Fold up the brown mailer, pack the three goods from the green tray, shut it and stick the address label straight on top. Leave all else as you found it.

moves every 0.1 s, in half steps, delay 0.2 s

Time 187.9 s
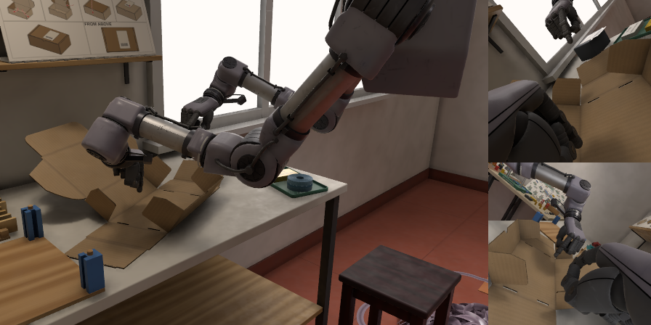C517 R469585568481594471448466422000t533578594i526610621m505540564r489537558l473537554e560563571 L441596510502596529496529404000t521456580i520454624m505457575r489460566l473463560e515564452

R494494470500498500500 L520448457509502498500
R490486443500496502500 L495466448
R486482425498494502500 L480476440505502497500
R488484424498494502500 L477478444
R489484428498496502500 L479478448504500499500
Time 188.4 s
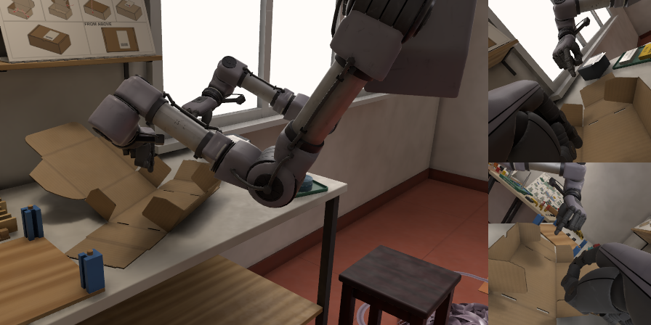C517 R467583559481594471450465421000t533578594i526610621m505540564r489537558l473537554e558566564 L447582498503594535494535406000t521456580i520454624m505457575r489460566l473463560e515568441

R489482430498496502500 L481478447506500499500
R487482428498496502500 L479478444506500499500
R488484432498496500500 L480480451504500499500
R492490459 L488488471
R499496487500498500500
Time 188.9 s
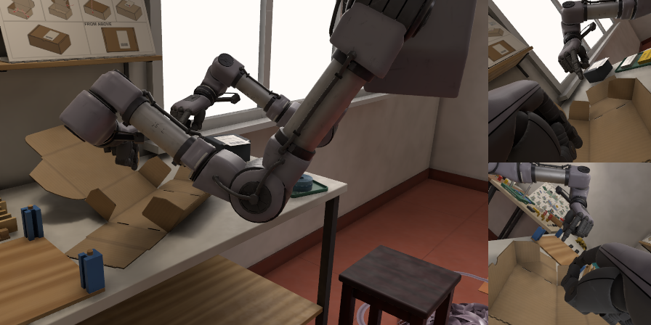C517 R464579539481593468453463420000t533578594i526610621m505540564r489537558l473537554e552569547 L442576483504592539494539408000t521456580i520454624m505457575r489460566l473463560e509566424

L502502502
hold
hold
hold
R498500502 L500500500
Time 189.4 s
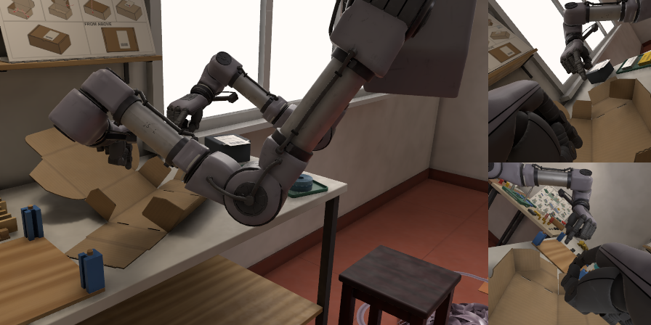C517 R464578536482593468454463419000t533578594i526610621m505540564r489537558l473537554e551570545 L441575481504592540494540408000t521456580i520454624m505457575r489460566l473463560e508566422

R496498501
R496498499 L498500498
hold
L500500500
hold
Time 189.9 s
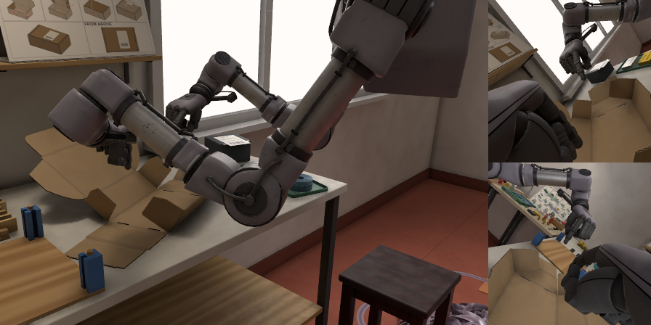C517 R463577536482593468454463419000t533578594i526610621m505540564r489537558l473537554e550569545 L440575480504592540494540408000t521456580i520454624m505457575r489460566l473463560e508566422

B501501500
B505508498
B510516496
B511519496
R495500497 B507513498
hold
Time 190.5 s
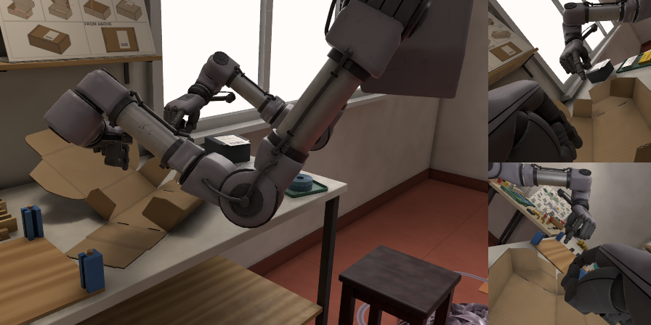C517 R460577533482593468454463420000t533578594i526610621m505540564r489537558l473537554e546569541 L437575478505592540494540408000t521456580i520454624m505457575r489460566l473463560e503566419

hold
hold
hold
hold
hold
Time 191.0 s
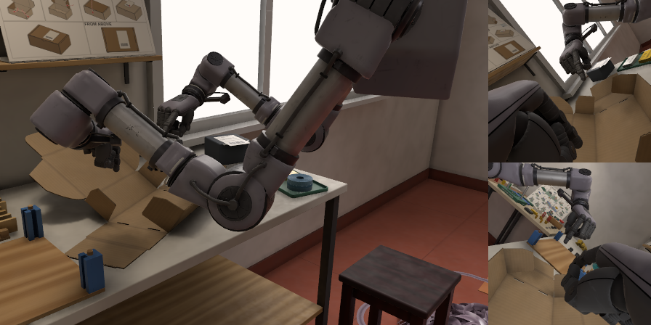C517 R458577532482593468453463420000t533578594i526610621m505540564r489537558l473537554e545569540 L435575477505592540494540408000t521456580i520454624m505457575r489460566l473463560e502566418

hold
Rt503501500i500504498m500499502
Rt512507498i501512494m500499522r500498511l500499503
Rt519514493i503524485m500530556r500509543l501499521
Rt518519486i503525482m500588551r496556561l495527547
